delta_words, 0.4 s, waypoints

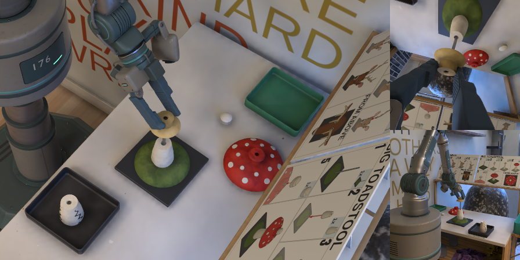R 40 1099 746, 54 75 -40, 59 0 81, 37. Camera 1317, 7 84 54, 100 -8 0

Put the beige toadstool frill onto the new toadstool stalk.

R right 1 down 62 near 1 ccw 1 close 3
